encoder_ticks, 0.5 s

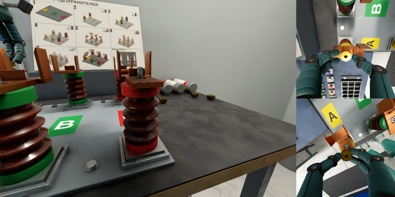R joints 133 11 -69 77 -78 97 45, 369 189 169, 2 -1 -100, -62 -78 -1, 18, tips 0 -17 145, 12 18 146, -12 17 147. L joints 122 47 -77 63 -80 98 -149, 622 137 156, -1 0 -100, -98 21 1, 29, tips 0 24 146, 12 -22 146, -12 -23 147. Torso joints 392. Base. Camera 180 -43 142, 85 -44 -29, -46 -89 0
3567,2172,1263,2923,1165,3148,2558,18,0,-17,145,12,18,146,-12,17,147,3434,2586,1174,2762,1142,3162,349,29,0,24,146,12,-22,146,-12,-23,147,392,0,0,2048

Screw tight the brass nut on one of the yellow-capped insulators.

3553,2182,1258,2931,1164,3146,2551,3,0,-9,143,12,12,144,-12,10,144,3441,2590,1161,2773,1151,3154,816,29,0,24,145,12,-22,146,-12,-22,147,392,0,0,2048
